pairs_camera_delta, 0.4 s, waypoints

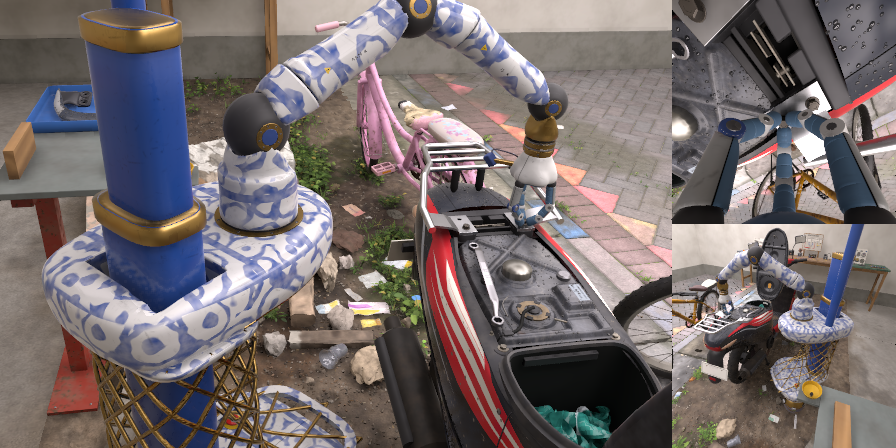R 393 -12 1388, -4 87 49, 81 -26 53, 7, tips 0 -12 146, 10 5 146, -10 6 145. Base. Camera 705, 3 -87 -49

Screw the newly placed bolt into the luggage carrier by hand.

position x=+0 y=+1 z=+1 rotation rx=-2.4 ry=+48.7 rz=+27.2 grip=-7 thumb thumb_x=+0 thumb_y=+10 thumb_z=-5 index index_x=-12 index_y=-6 index_z=-7 middle middle_x=+9 middle_y=-7 middle_z=-6 | base forward=+0 left=+0 turn_left=+0.0
